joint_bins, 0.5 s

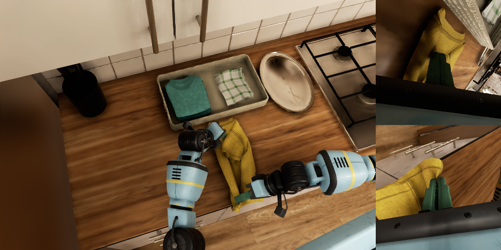R joints 130 22 -100 101 -70 40 73, 483 83 965, 2 69 -72, 2 72 69, 2. L joints 108 13 -61 44 -86 67 -137, 732 52 929, 23 -65 -72, 25 -67 69, 0. Torso joints 370. Base. Camera 358 306 1944, 40 -13 -91, -29 -96 1

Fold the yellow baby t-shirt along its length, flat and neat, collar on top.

106 147 136 138 130 110 103 0 128 128 128 128 128 128 128 11 128 128 128 128
